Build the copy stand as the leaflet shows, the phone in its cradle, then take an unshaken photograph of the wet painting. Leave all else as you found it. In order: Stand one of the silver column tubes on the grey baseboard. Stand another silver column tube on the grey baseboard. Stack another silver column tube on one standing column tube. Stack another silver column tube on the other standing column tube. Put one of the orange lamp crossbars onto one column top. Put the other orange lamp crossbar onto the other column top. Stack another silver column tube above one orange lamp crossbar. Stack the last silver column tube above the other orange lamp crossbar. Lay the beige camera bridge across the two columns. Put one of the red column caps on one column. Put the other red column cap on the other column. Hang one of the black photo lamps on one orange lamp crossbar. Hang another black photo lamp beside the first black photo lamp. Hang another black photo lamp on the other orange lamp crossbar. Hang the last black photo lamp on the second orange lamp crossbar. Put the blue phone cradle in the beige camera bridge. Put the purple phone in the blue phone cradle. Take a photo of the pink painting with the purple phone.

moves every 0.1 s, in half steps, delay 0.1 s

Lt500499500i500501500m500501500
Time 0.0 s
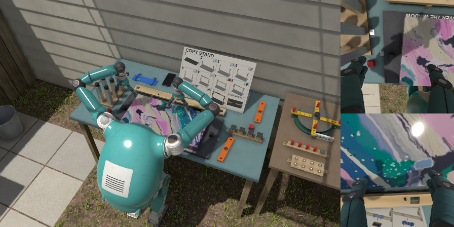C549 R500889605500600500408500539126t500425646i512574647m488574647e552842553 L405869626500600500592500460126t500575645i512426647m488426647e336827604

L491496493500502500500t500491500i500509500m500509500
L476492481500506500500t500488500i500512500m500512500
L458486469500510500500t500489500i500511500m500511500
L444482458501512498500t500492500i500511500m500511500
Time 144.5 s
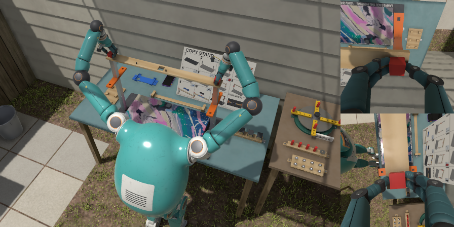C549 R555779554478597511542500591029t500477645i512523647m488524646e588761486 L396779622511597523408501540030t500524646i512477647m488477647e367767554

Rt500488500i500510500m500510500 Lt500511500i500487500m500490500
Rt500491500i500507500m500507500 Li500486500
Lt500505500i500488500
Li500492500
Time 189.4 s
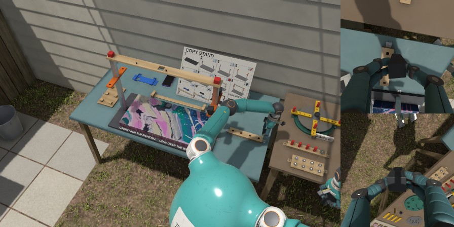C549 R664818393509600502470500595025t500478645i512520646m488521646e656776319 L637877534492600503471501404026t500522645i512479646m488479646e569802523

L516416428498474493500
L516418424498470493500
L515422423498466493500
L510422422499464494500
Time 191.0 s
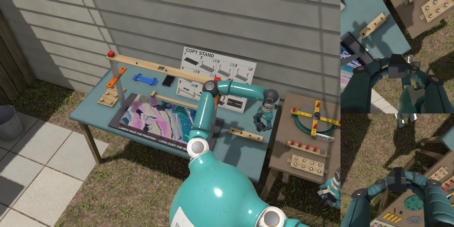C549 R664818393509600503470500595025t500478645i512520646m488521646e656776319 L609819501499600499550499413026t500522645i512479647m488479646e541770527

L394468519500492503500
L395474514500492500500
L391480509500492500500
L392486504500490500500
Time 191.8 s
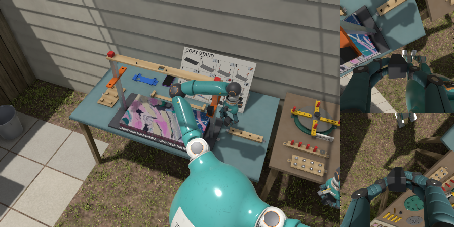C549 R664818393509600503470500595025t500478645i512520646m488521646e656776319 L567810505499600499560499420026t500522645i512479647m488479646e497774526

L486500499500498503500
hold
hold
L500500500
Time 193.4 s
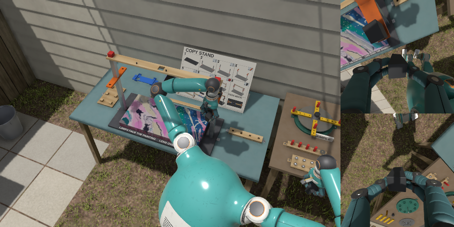C549 R650818407509600503466500594025t500478645i512520646m488521646e645776332 L542810514498600499566500425026t500522645i512479647m488479646e474775532

B489533512
B488535512
B487536512
B487537513
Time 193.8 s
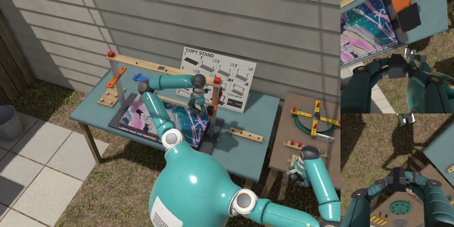C549 R638818419509600503463500593025t500478645i512520646m488521646e634776344 L525810522498600499568500427026t500522645i512479647m488479646e457775538

B487539514
Lt500475490i500523491m500522491 B487539514
B487540513
B486540513
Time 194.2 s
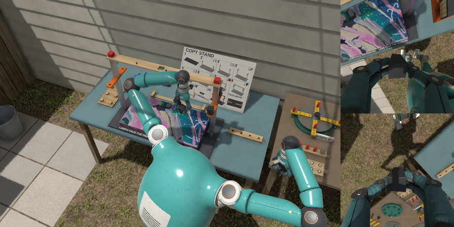C549 R622818432509600503460501591025t500478645i512520646m488521646e622776357 L506810530498600499571500430026t500522645i512479646m488479646e437775544

B486540514
B487539514
B487538513
B487537513
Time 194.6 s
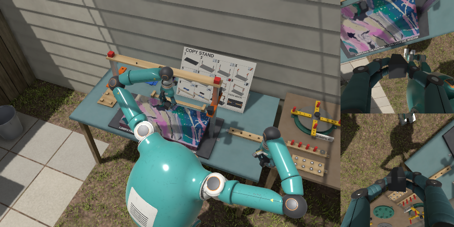C549 R603818446509600504455501589025t500478645i512520646m488521646e608776370 L482810539499600499574500433026t500522645i512479646m488479646e416775549

B488536513
B488535512
B489534511
B489532511
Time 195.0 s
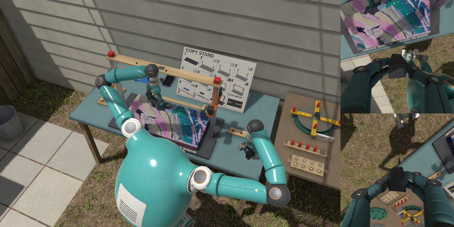C549 R588818457509600504452501588025t500478645i512520646m488521646e596776381 L464810546499600499577500436026t500522645i512479646m488479646e396775553

B490529510
B491526509
B492524508
B493522508
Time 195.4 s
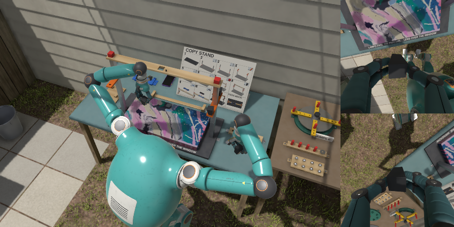C549 R576818464509600504450501587025t500478645i512520646m488521646e585776390 L450810550499600499579500438026t500522645i512479646m488479646e380775555

B494519507
B495516506
B495512504
B497509503
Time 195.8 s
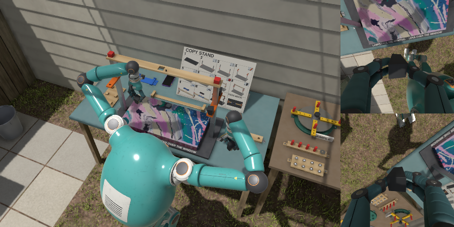C549 R567818470509600505448501585025t500478645i512520646m488521646e578776396 L439810553499600498580500440026t500522645i512479646m488479646e370775557

B498506502
B499503501
B500502501
B500503501
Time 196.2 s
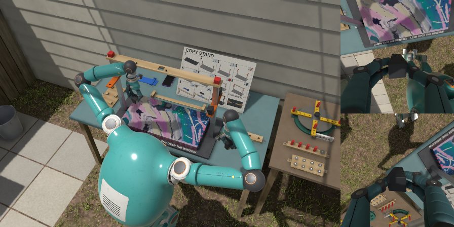C549 R565818472509600505447501585025t500478645i512520646m488521646e575776397 L436810554499600498580500440026t500522645i512479646m488479646e366775557

B499506502
B499510503
B499513504
B499516505
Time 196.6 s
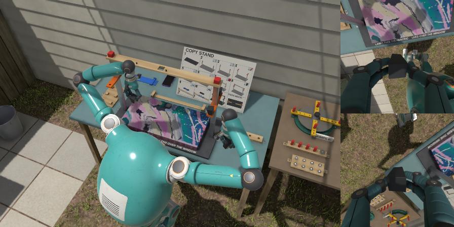C549 R562818474508600505447500585025t500478645i512520646m488521646e573776399 L433810555499600499581500441026t500522645i512479646m488479646e364775558

B499518506
B499521507
B498524508
B498526509
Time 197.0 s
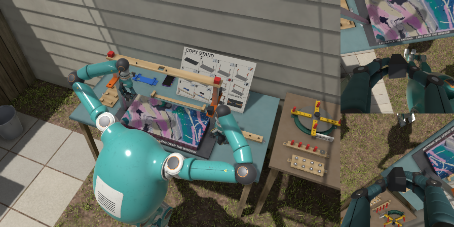C549 R556818480508600505446500584025t500478645i512520646m488521646e568776406 L426810559499600499582500442026t500522645i512479646m488479646e355775561

B498528510
B498530510
B497532510
B497534511
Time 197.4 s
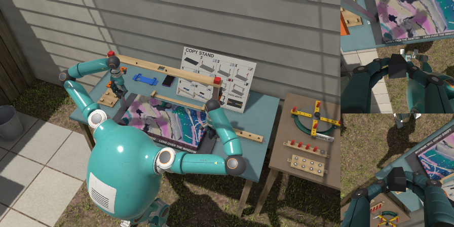C549 R543818491508600505443500582025t500478645i512520646m488521646e559776416 L411810565499600498583500445026t500522645i512479646m488479646e342775565

B497536512
B498537513
B497538513
B497539513
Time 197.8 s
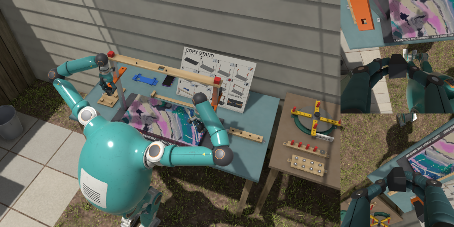C549 R529818503508600505440500580025t500478645i512520646m488521646e547776428 L393810572499600498585500448026t500522645i512479646m488479646e325775569

B497539513
B497540513
B497540513
B497540513
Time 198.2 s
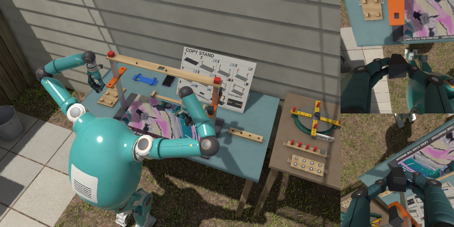C549 R512818515508600506437500577025t500478645i512520646m488521646e534776441 L374810579499600498587500451026t500522645i512479646m488479646e306775574

B497540514
B497540514
B497539513
B497537512
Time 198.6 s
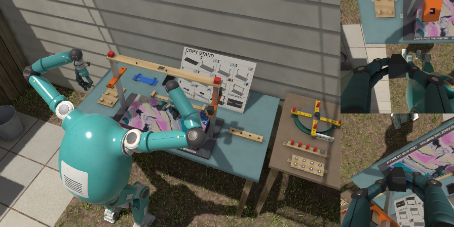C549 R495818527508600506434501575025t500478645i512520646m488521646e519776454 L354810586499600498589500455026t500522645i512479646m488479646e287775577

B497536512
B497535512
B498533511
B498531510
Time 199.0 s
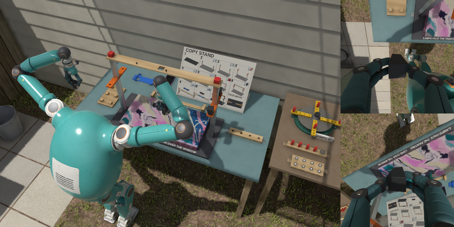C549 R479818537507600506431501572025t500478645i512520646m488521646e506776465 L336810590499600498591500458026t500522645i512479646m488479646e269775580

B498530510
B498528509
B498525508
B498522508
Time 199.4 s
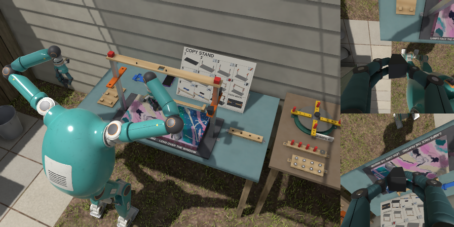C549 R466818545507600507429501570025t500478645i512520646m488521646e494776474 L322810594499600498592500461026t500522645i512479646m488479646e254775581

B498520507
B499517506
B499514504
B499511504
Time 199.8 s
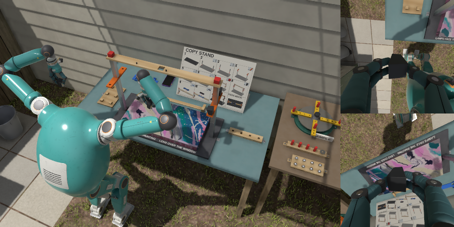C549 R457818549507600507428501569025t500478645i512520646m488521646e487776480 L312810596499600498593500462026t500522645i512479646m488479646e244775582

B500508503
B500505502
hold
hold
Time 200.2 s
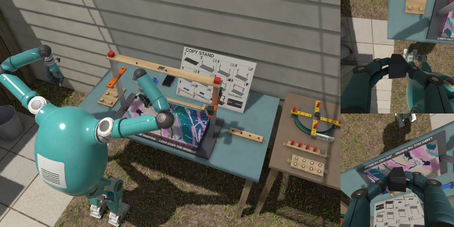C549 R454818551507600507427501569025t500478645i512520646m488521646e483776482 L308810597499600498593500463026t500522645i512479646m488479646e240775582

hold
R485496513500498500500
R467492530500496500500
R454490543500494500500
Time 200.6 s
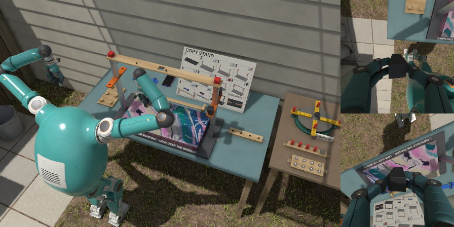C549 R452818553507600507427500568025t500478645i512520646m488521646e483776484 L309810597499600498593500463026t500522645i512479646m488479646e240775582

R449490546502494501500
R444490545502494501500
R441490546500494500500
R434490552500494500500e475470577
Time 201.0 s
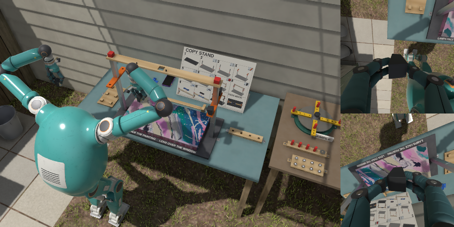C549 R441816562506600507424500565025t500478645i512520646m488521646e482772497 L309810597499600498593500463026t500522645i512479646m488479646e240775582

R426488559503492500500
R421488562503490500500
R419488561500488500500
R419488561500486500500
